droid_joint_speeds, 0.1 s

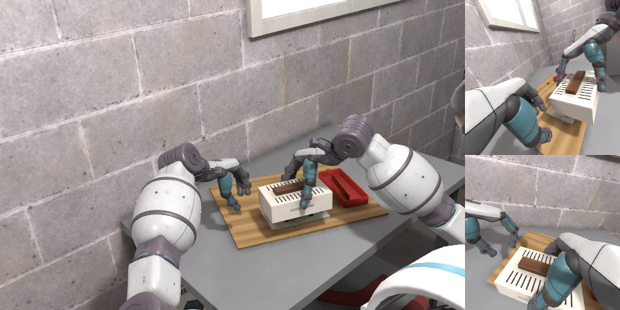R joints 63 27 -22 114 30 -93 56, 769 -140 988, 9 37 -92, 96 -27 -1, 105, tips 21 -1 154, 30 125 155, 5 123 155. L joints 89 27 -52 77 89 -63 -17, 852 -7 979, -11 -32 -94, -56 80 -21, 41, tips 22 -27 154, 30 -89 154, 5 -89 154. Torso joints 443. Camera -62 528 1645, 78 -44 -45, -52 -85 -7

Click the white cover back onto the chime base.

[0.17, 0.02, 0.08, -0.51, 0.13, 0.26, -0.30, 0.24, 0.000, 0.000, 0.000, 0.000, 0.000, 0.000, 0.000, 0.000, 0.000, -0.06, 0.11, 0.04, 0.08, -0.09, 0.10, 0.33, 0.65, 0.000, 0.000, 0.000, 0.000, 0.000, 0.000, 0.000, 0.000, 0.000, 0.000]
